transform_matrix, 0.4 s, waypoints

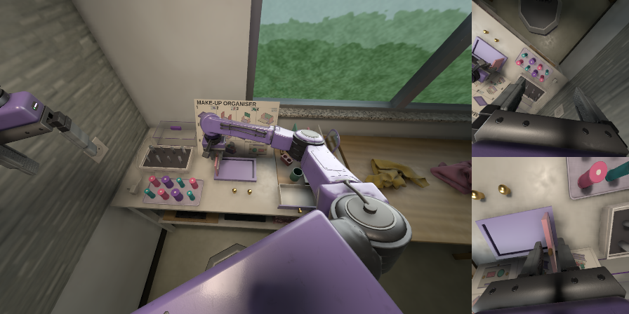R 551 -140 117, 0 0 -100, 48 88 0, 30. L 438 208 469, 0 0 -100, 0 100 0, 94. Base. Head -26 54. Camera 116 -32 729, 52 -25 -81, -43 -90 0
right matrix: -0.875 0.484 -0.001 0.551 0.484 0.875 0.001 -0.140 0.002 0.000 -1.000 0.117; gripper: 0.030
left matrix: -1.000 -0.001 0.000 0.438 -0.001 1.000 0.000 0.208 0.000 0.000 -1.000 0.469; gripper: 0.094
base: 0.000 0.000 0.000
head: -0.450 0.951

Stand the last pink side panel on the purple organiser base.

right matrix: -0.875 0.484 -0.002 0.542 0.484 0.875 0.000 -0.191 0.002 -0.001 -1.000 0.156
left matrix: -1.000 0.000 0.000 0.438 0.000 1.000 -0.001 0.208 0.000 -0.001 -1.000 0.469
